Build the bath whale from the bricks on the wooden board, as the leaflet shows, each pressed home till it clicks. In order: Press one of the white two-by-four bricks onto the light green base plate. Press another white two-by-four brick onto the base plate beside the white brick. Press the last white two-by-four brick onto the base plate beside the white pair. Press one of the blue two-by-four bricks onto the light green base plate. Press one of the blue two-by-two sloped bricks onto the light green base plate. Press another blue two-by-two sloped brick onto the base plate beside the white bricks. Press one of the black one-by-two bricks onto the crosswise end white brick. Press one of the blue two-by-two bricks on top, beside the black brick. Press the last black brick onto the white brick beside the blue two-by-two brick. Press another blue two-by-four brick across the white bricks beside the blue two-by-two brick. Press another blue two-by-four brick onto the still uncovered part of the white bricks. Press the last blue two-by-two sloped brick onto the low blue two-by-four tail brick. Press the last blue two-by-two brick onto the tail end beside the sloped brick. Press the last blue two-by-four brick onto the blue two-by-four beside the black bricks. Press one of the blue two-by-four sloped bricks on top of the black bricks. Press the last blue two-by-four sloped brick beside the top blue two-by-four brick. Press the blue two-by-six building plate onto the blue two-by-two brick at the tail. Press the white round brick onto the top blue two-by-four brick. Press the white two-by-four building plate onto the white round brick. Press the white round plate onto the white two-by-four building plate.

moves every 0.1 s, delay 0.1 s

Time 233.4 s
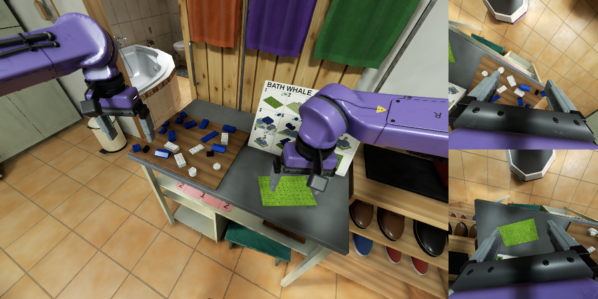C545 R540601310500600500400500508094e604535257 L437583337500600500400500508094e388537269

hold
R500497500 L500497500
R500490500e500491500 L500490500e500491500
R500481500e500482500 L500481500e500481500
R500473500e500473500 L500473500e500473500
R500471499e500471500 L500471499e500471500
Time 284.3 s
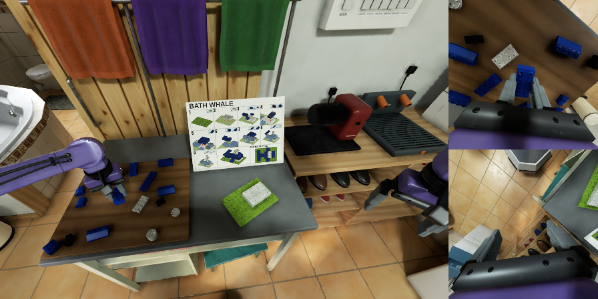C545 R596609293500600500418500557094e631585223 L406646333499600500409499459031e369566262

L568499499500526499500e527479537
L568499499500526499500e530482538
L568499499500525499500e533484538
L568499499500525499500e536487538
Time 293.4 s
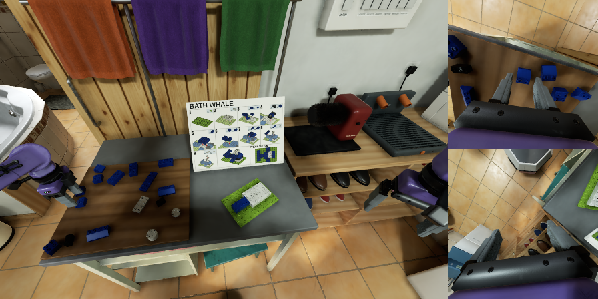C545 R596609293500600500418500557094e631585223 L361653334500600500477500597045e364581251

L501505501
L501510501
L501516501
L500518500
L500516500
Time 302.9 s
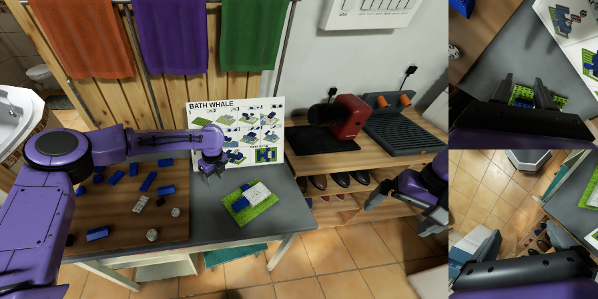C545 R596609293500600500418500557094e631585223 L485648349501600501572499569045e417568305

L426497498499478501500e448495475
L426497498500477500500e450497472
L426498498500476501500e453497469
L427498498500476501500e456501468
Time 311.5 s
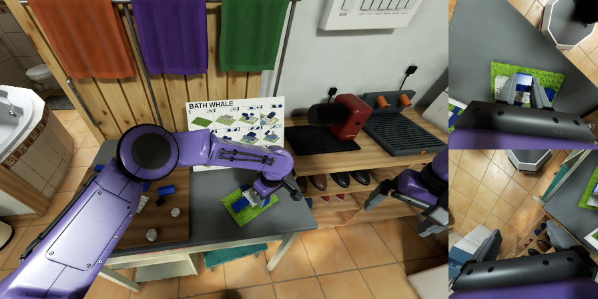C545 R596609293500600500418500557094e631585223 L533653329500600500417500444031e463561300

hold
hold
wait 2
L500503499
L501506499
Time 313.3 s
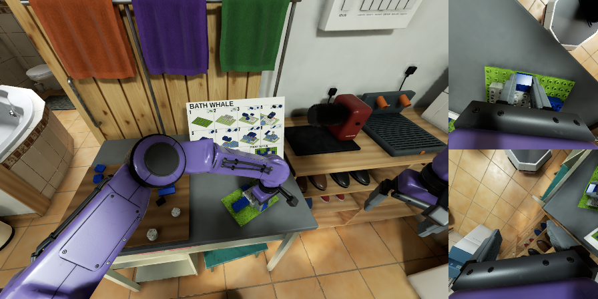C545 R596609293500600500418500557094e631585224 L533662331500600501417500444031e465567302

L500500499
hold
hold
hold
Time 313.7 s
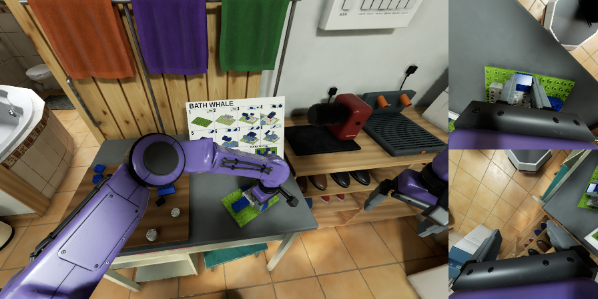C545 R596609293500600500418500557094e630585223 L533662330500600501417500444031e465566301

hold
L500500500499500500500
L500500500499500500510
hold
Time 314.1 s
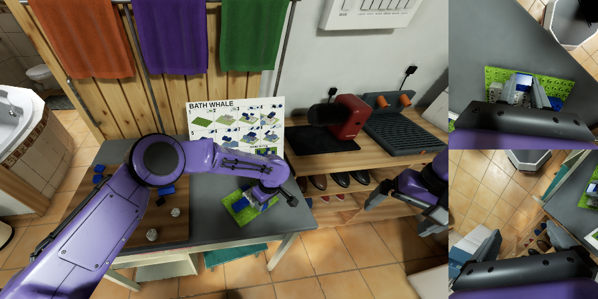C545 R596609293500600500418500557094e631585223 L533662330500600501417500444031e465566301

hold
hold
L500498500
L500490500
L498480500
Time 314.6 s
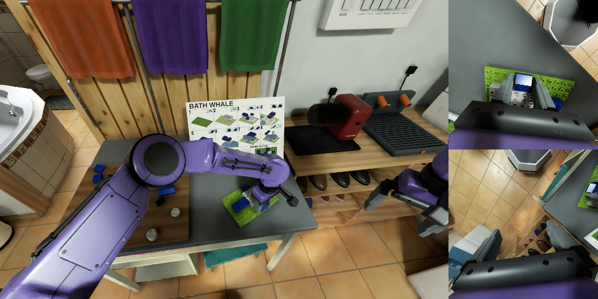C545 R596609293500600500418500557094e630585223 L533662330500600500417500444041e465567301

L492472500
L482469501e479476501
L465473501500499500500e465472503
L448478502e453471504
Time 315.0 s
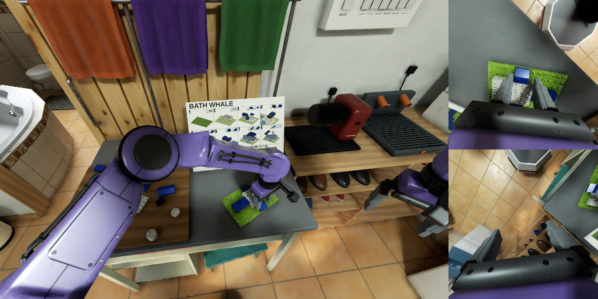C545 R596609293500600500418500557094e630585223 L531654330500600500417500444041e462561301

L435485502500498500500e445470502
L429490502500498500500e442474500
L427493502500497500500e441478496
L426494502499497501500e441482493
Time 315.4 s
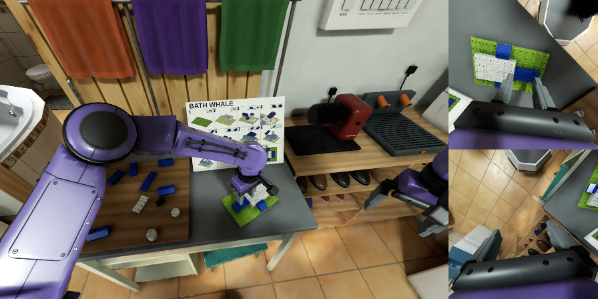C545 R596609293500600500418500557094e631585223 L513648331500600501418501443041e446551301

L426495502499496501500e441485490
L425495502499496501500e441488487
L425496502499496501500e441491483
L425495502499496500500e442494480
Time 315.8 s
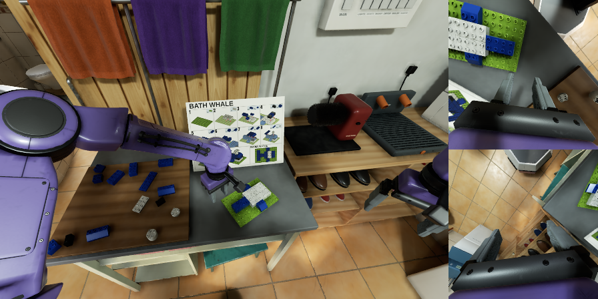C545 R596609293500600500418500557094e630585223 L489646332500600500420501440041e426546299

L426495502500497501500e443497477
L426495501500497501500e444500474
L426497501500497501500e446504471
L427500502e449507470
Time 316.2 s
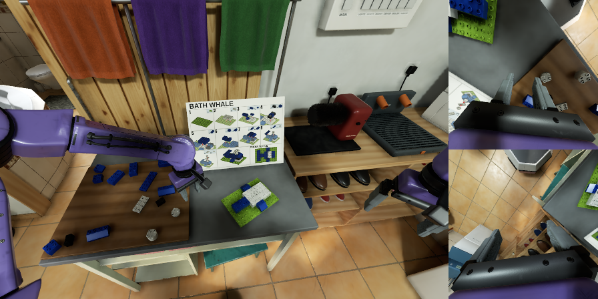C545 R596609293500600500418500557094e631585223 L465644333500600500423501437041e407544292

L433505502499498500500e456511473
L441511502499498501500e465513479
L458520501e478513489
L475525500e489513499
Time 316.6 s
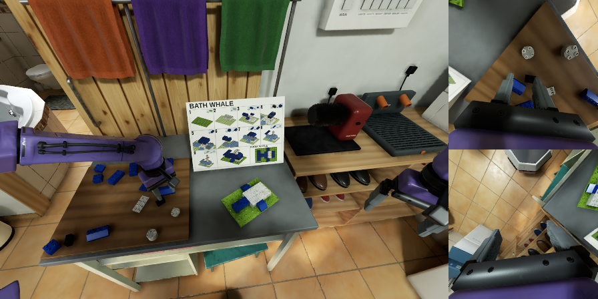C545 R596609293500600500418500557094e631585223 L443645334501600500424501435041e391547283

L489523500
L496515500
L499508500
hold
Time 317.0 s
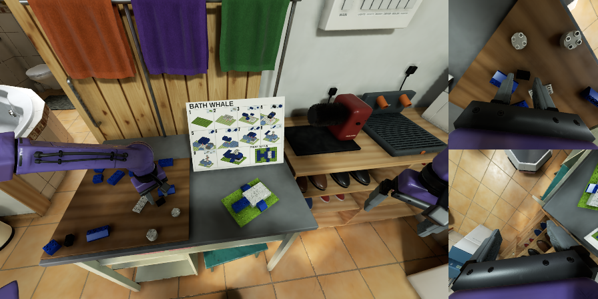C545 R596609293500600500418500557094e630585223 L437653334500600499425500434041e389551283

hold
hold
L500505500
L500510500
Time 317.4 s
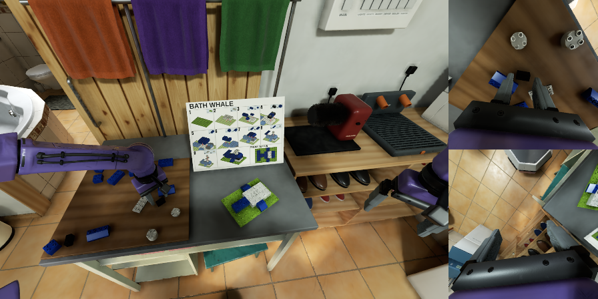C545 R596609293500600500418500557094e631585223 L437653334500600500425500434041e389551283

L500515500
L500517500
L500516500
L500513500
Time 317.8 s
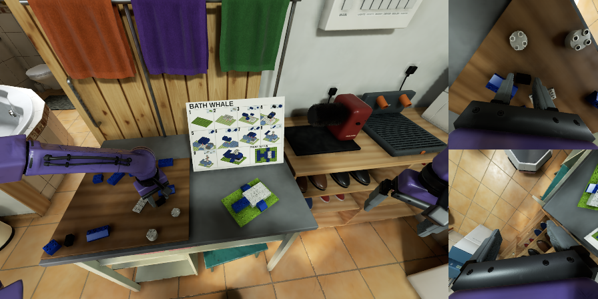C545 R596609293500600500418500557094e631585223 L437658334500600499425499434041e390552285

hold
hold
L500501500
L500500500500500500460
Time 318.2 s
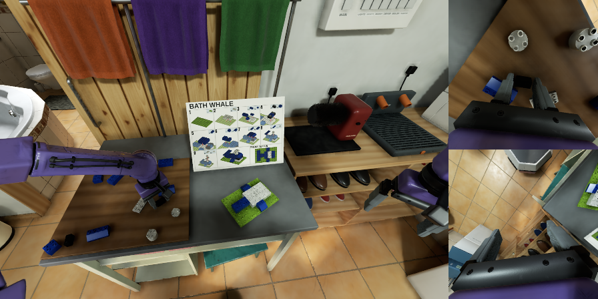C545 R596609293500600500418500557094e631585223 L437660334500600500425499434041e391554286

hold
hold
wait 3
L500490500
L501481500e494494491
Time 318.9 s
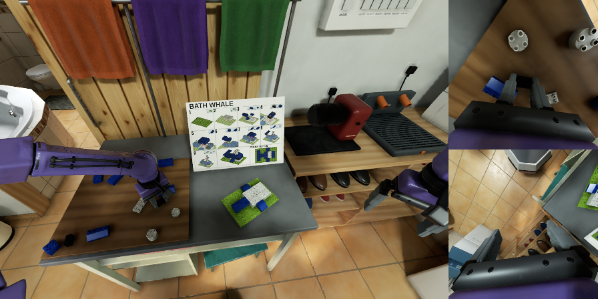C545 R596609293500600500418500557094e631585223 L437660334500600500425499434031e391554287

L506471501
L513468502500501500500
L530471505
L546477509e529487516
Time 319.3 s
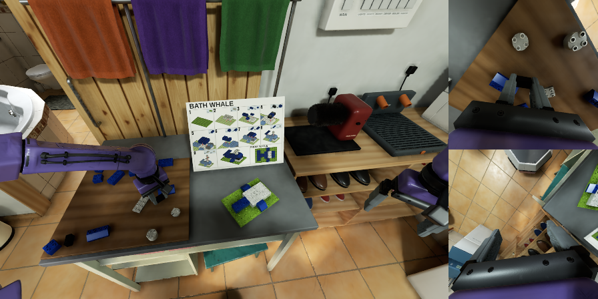C545 R596609293500600500418500557094e631585223 L438653334500600500425500434031e390551284

L560485512500502500500e541490525
L568490513e547496529
L571494514500503499500
L572496513500503499500
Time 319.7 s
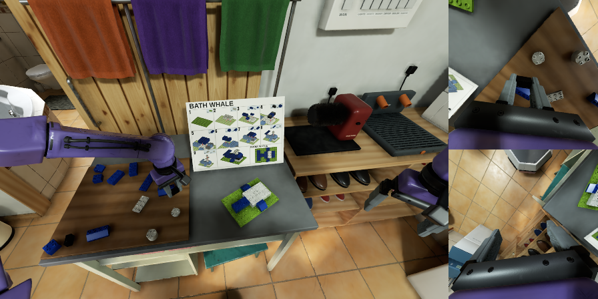C545 R596609293500600500418500557094e630585223 L455646337499600500424499435031e402547291

L572497513501504499500e556505524
L573497514501504499500e556509521
L573496514e556513518
L573496514500503499500e557516515
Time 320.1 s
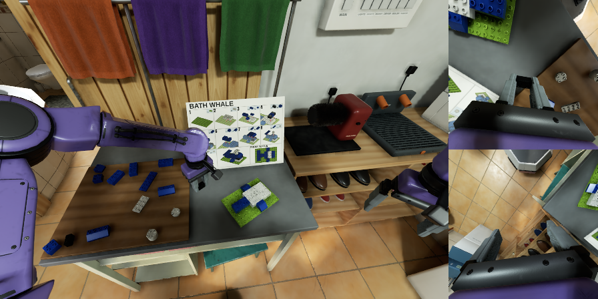C545 R596609293500600500418500557094e631585223 L481645342499600500421499439031e425549300

L572497514500503499500e558519512
L572497514501504499500e560522509
L572498514501503499500e561526505
L571499514501503500500e564532501
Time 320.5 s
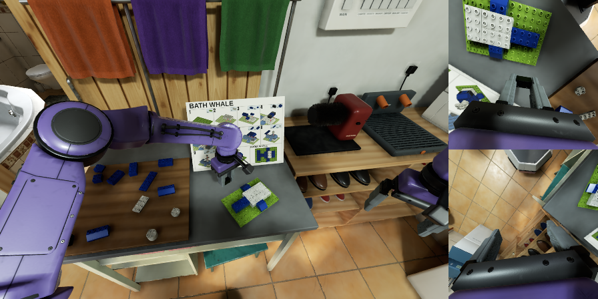C545 R596609293500600500418500557094e631585223 L502644346500600499419499441031e439553303

L568503514
L562508513501502500500
L547515510501501499500
L531521507
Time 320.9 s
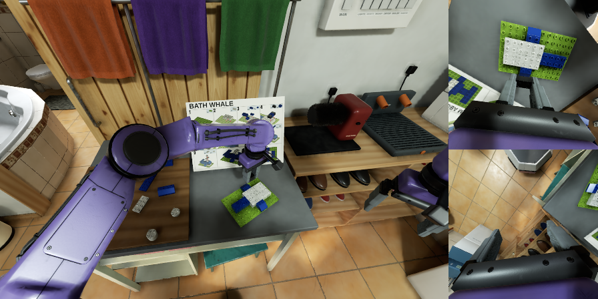C545 R596609293500600500418500557094e630585223 L524645350499600499418499443031e460565302

L515521504
L505518503
L501512502
L500507501
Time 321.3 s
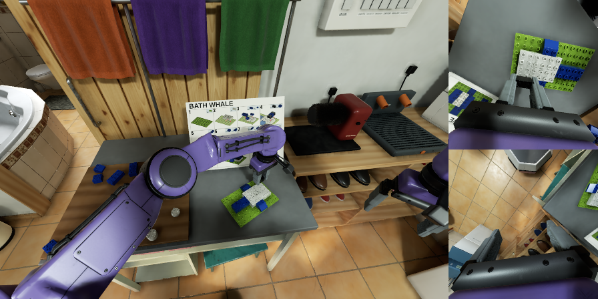C545 R596609293500600500418500557094e631585223 L533651351500600500417500444031e470575300

L500504500
hold
hold
hold
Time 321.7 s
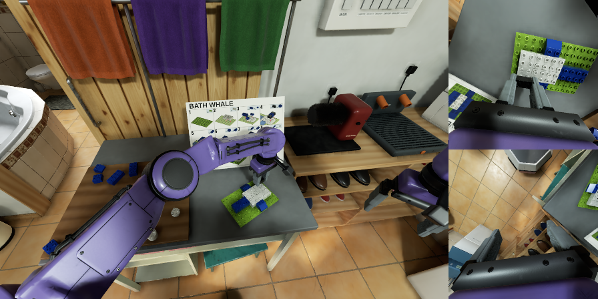C545 R596609293500600500418500557094e631585223 L533653351500600500417500444031e470576300

L499502500
L499503500
L499506500
L500506500
L500507500
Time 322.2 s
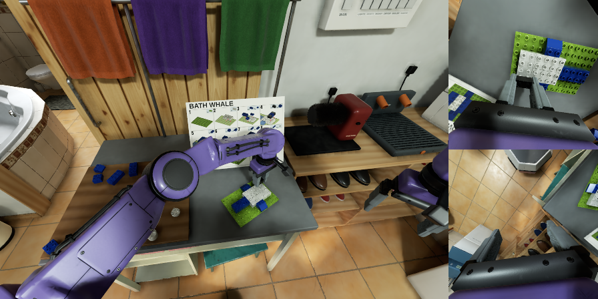C545 R596609293500600500418500557094e630585223 L532654351500600500417500444031e470576300

L500506499
L500505500
hold
L499501501
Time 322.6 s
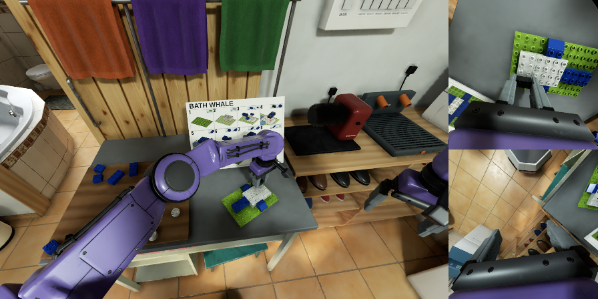C545 R596609293500600500418500557094e630585223 L532656351500600500417500444031e470578300

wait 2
L499501500
L500505500
L500509500
L500513499
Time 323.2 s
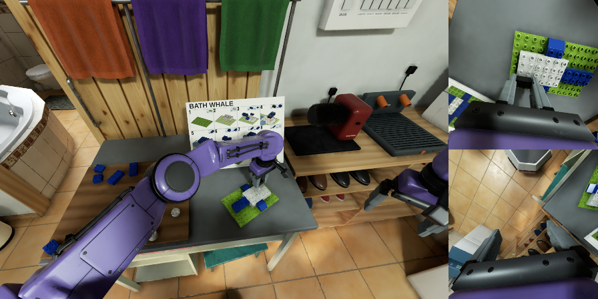C545 R596609293500600500418500557094e631585223 L532656352500600500417500444031e471578300

L500514500
L500508500
L500502500
L500501500
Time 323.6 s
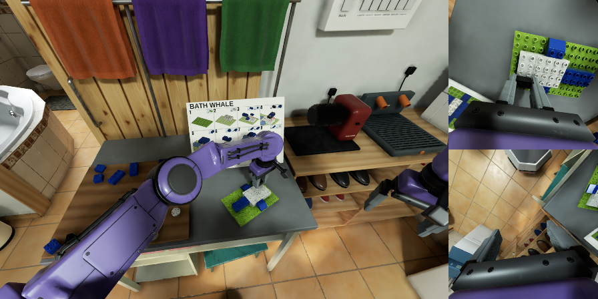C545 R596609293500600500418500557094e631585224 L533657353500600500417500444031e472580300

L500500500
hold
hold
L500500499500500500510
hold
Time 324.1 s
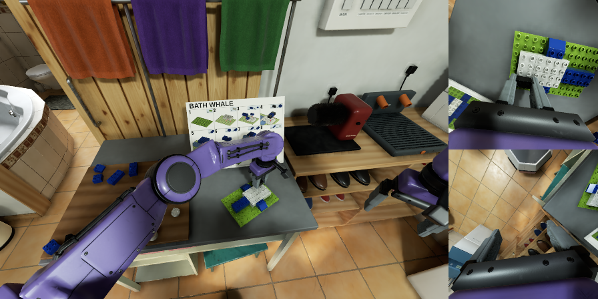C545 R596609293500600500418500557094e630585223 L532657352500600500417500444031e471578299

hold
hold
L499499500
L499491500
L499482500
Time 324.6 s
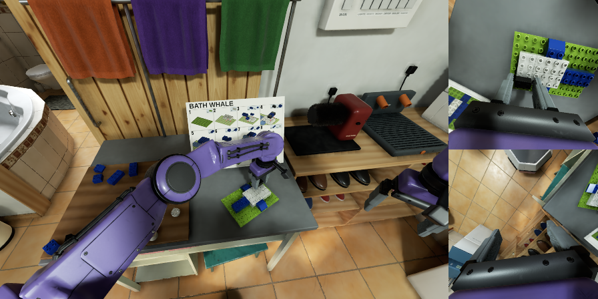C545 R596609293500600500418500557094e630585223 L532657351500600500417500444041e471578299

L494474499e487479504
L487471496e478472507
L471474490e462460510
L457480485500499500500e450454509
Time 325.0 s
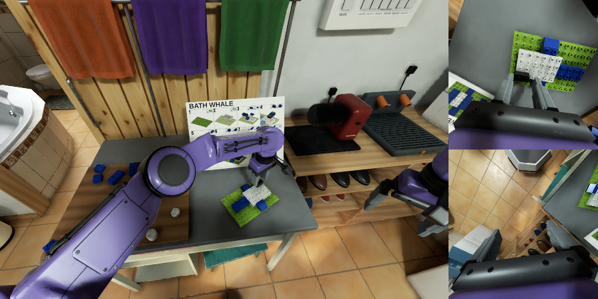C545 R596609293500600500418500557094e630585223 L530649351500600500417500444041e464569301

L444487480500498500500e441454507
L437492478499497500500
L434496477499497500500
L433498477499497500500e441468493
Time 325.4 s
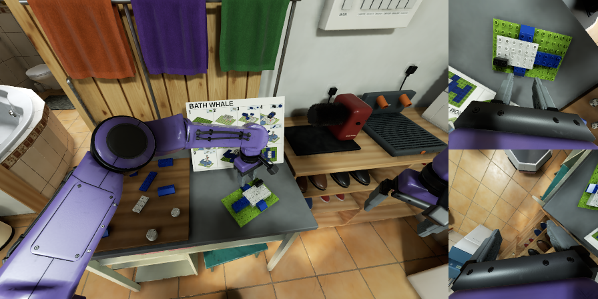C545 R596609293500600500418500557094e631585223 L515645346500600501418501443041e450558303

L433500477499496501500e442473490
L433500476499495501500e443477487
L433500476499494501500e445480483
L432500476499494500500e445483480
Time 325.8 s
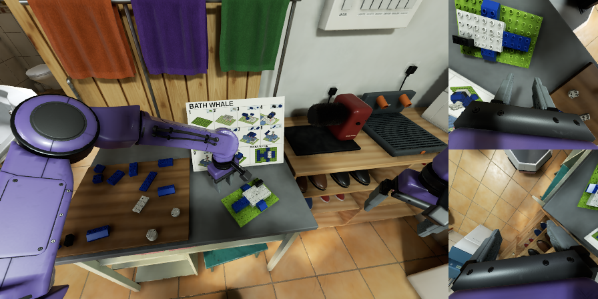C545 R596609293500600500418500557094e630585223 L491644338500600501421501439041e427546299

L433500477499494500500e446485476
L433499477499493500500e446488473
L433500477499493501500e447491470
L432500477499493501500e447495467
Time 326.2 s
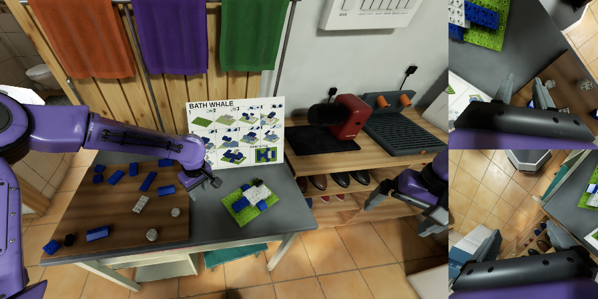C545 R596609293500600500418500557094e631585223 L472644332501600500425501434041e413542293

L432500477499493501500e447498463
L433500477500493501500e447502459
L433500477500493501500e448506455
L433500477500493501500e450511451
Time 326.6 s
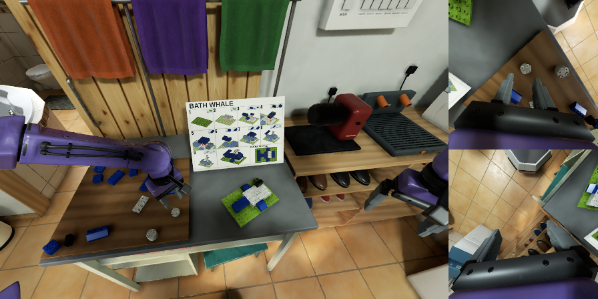C545 R596609293500600500418500557094e631585223 L450643325501600500430501428041e395541282

L433500477499492501500e452515447
L435500478499493501500
L446500481499494501500
L460501485499496501500e486501467
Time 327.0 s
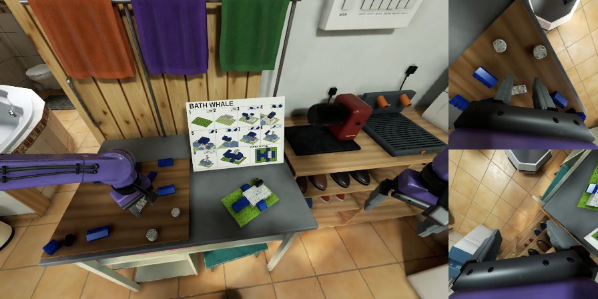C545 R596609293500600500418500557094e631585223 L429643317501600501436501423041e379546265

L471502487498497501500e513471484
L474501490498498501500e544440499
L473499492499497501500e556434503
L464498490500496501500e561440503
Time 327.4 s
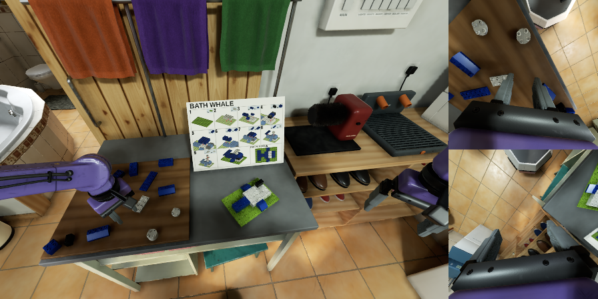C545 R596609293500600500418500557094e631585223 L418644313501600499439500421041e379540257

L451498486501495501500e556454500
L439498482501495501500e546466499
L433498480501495501500e532478498
L432498479501496500500e517489498
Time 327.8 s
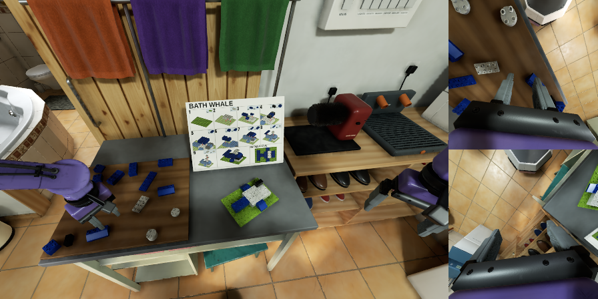C545 R596609293500600500418500557094e630585223 L404643309500600499443500418041e397523257

L433499478500496500500e506496498
L433500477500497500500e498501499
L434503477e493505502
L439507478499498501500e490508507
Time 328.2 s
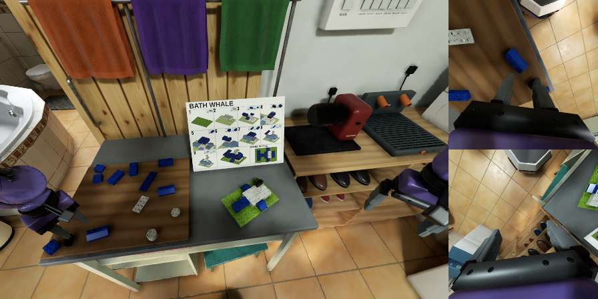C545 R596609293500600500418500557094e630585223 L382643302501600500447501415041e401520256

L447513481e487512512
L462519487e488514517
L477525492e489516521
L490524496e492513518
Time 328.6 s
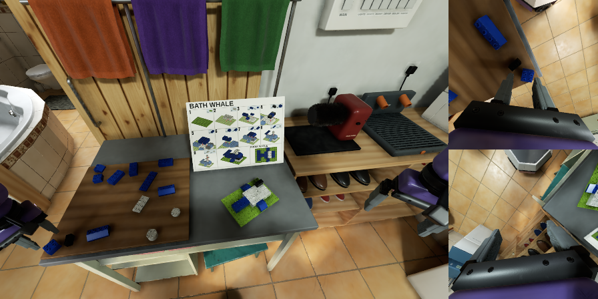C545 R596609293500600500418500557094e631585223 L364646296500600500449500414041e397524259

L496518498e495510513
Le497505506
L500503500501500500500
L501501500
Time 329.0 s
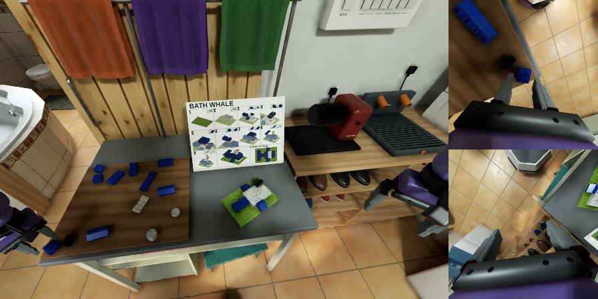C545 R596609293500600500418500557094e631585223 L361653295500600499449499414041e394528263

hold
hold
L500500500
L500501500
L500505500500499500500
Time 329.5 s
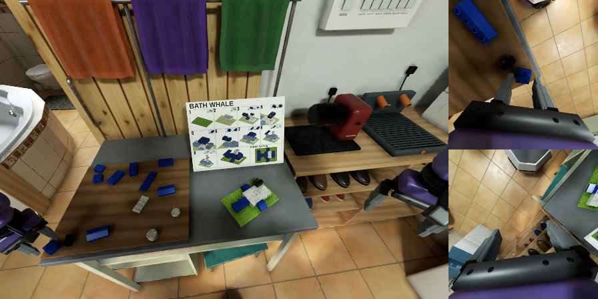C545 R596609293500600500418500557094e631585223 L361653295500600500449500414041e394528263

L500511500
L500516500
L500518500
L500516500
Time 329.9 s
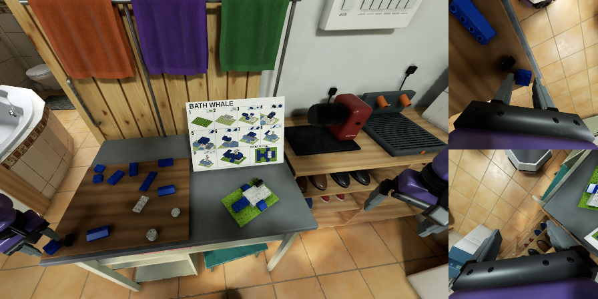C545 R596609293500600500418500557094e631585223 L361656295500600500450500414041e393529264

L500512500
hold
hold
hold
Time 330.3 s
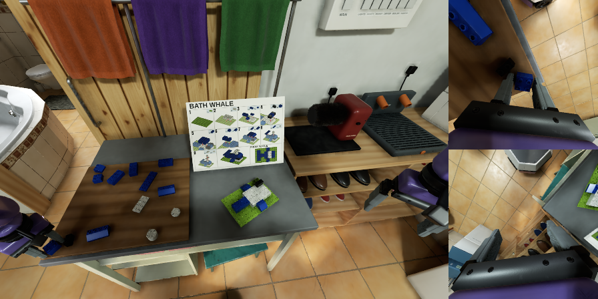C545 R596609293500600500418500557094e631585223 L361660295500600500450500414041e391532266

L500500500500500500460
hold
hold
hold
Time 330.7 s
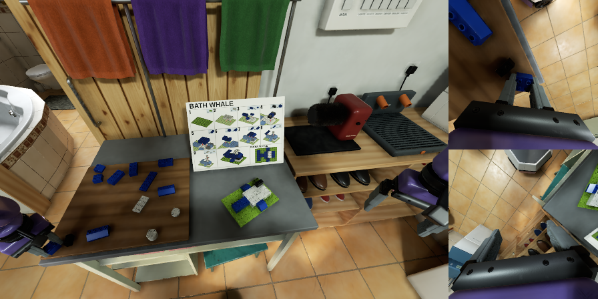C545 R596609293500600500418500557094e631585223 L361660295500600500450500414031e391532266

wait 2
L500491500
L501482500
L504472501
L511468503
L525471507
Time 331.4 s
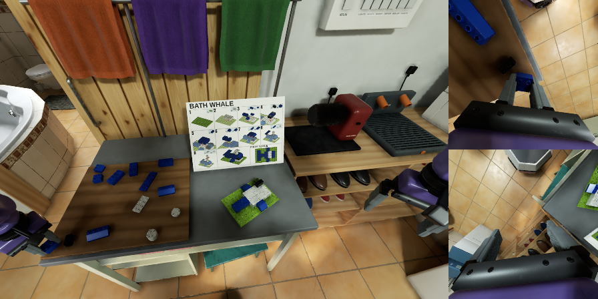C545 R596609293500600500418500557094e631585223 L361656295500600500450500414031e393529264

L540476512499501500500
L554484516499502500500
L562490519
L566494519500503499500
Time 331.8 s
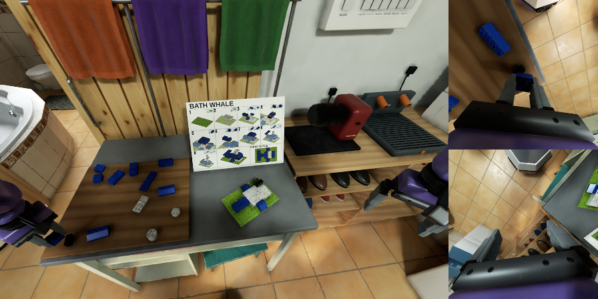C545 R596609293500600500418500557094e631585223 L372647298499600500449500414031e403522264

L567496520500503499500
L567497520501504499500
L567498520501505499500
L567497520501505499500
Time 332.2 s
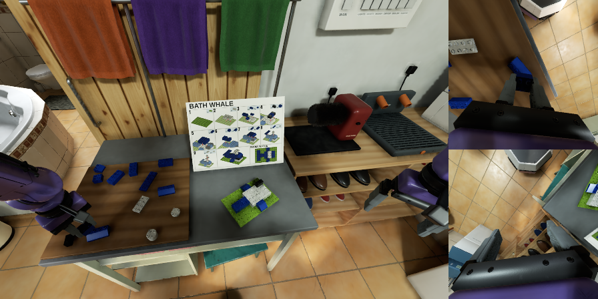C545 R596609293500600500418500557094e631585223 L393645304499600499446499416031e416519268

L567497520500506499500
L567497520500506499500
L568498520500507499500
L568497521500507499500
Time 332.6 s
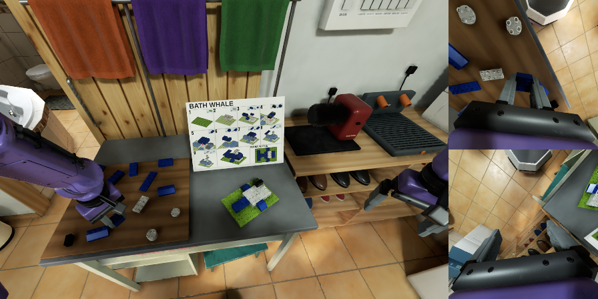C545 R596609293500600500418500557094e631585223 L417645311499600500440499420031e432517271

L568497521500507499500
L568497521500507499500
L568497521500507499500
L568497521501507499500
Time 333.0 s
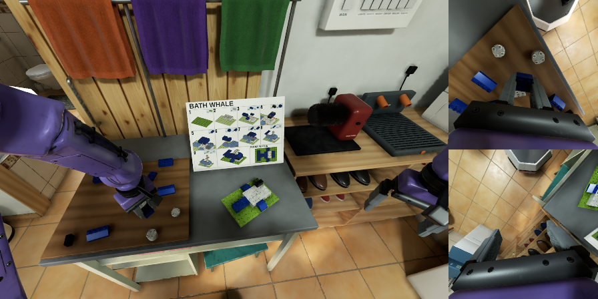C545 R596609293500600500418500557094e631585223 L437644317499600499435499424031e442518272

L568497521501507499500
L568497521500507499500e524510506
L568496521500507499500e515511511
L568496521500507499500e510512514
